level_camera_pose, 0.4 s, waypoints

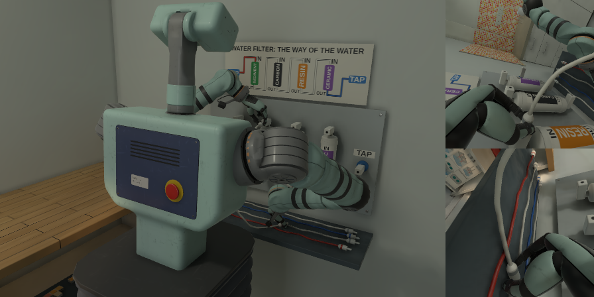R 228 640 1205, 48 85 22, -42 0 91, 15, tips 13 20 104, 13 59 105, 5 37 62. L 146 278 1301, 31 88 36, -85 9 51, 2, tips 15 -29 104, 14 -50 105, 6 -38 52. Camera 1433, 0 28 96, 100 -1 0
R557660551548585522458500591015t500500500i500500500m500500500 L537570575531588536415509551002t500500500i500500500m500500500

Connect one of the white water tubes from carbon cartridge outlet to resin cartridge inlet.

R557660551548585522458500591008t500505500i500495500m500501501 L537570576530588536414508551000t503466481i506533480
